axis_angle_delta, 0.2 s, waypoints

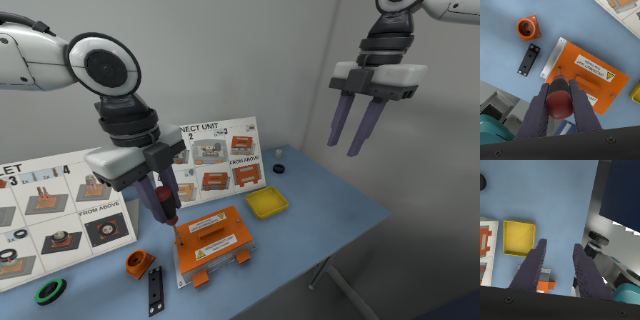R 450 -299 1158, 0 -1 -100, -95 -30 1, 42. L 395 107 1068, 0 -1 -100, 82 -57 1, 29. Base. Camera 157 -12 1343, 82 -12 -57, -14 -99 0

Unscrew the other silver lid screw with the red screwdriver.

right position: 0.0 0.1 -0.1; rotation: 0.99 0.00 -0.12 0.5
left position: 0.0 0.0 0.4; rotation: 0.02 0.00 -1.00 4.5; gripper: 0.0
base: 0.0 0.0 0.0
